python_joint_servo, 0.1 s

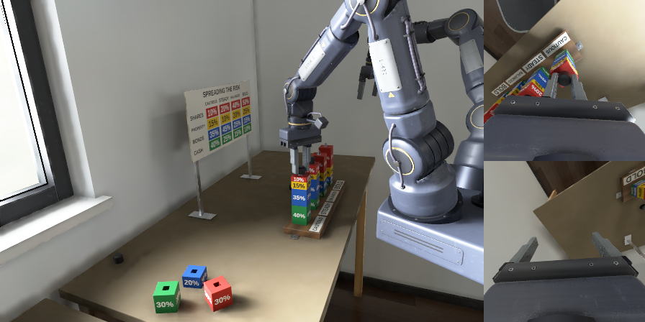R joints 10 30 10 62 -24 79 -8, 578 -330 324, 17 2 -99, -11 99 0, 110. L joints -6 7 -12 120 -23 52 -2, 352 277 189, 1 0 -100, 17 98 0, 25. Torso joints 535. Base. Camera -318 910 493, 80 -52 -29, -56 -83 -6
right.servo_j([0.169, 0.519, 0.167, 1.073, -0.414, 1.375, -0.132])
right.gripper.move(0.110)
left.servo_j([-0.101, 0.125, -0.215, 2.103, -0.407, 0.907, -0.035])
left.gripper.move(0.025)
torso.move(0.535)
base.move(0.000, 0.000, 0.000)

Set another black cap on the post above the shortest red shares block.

left.servo_j([-0.101, 0.130, -0.215, 2.100, -0.407, 0.916, -0.035])
left.gripper.move(0.038)
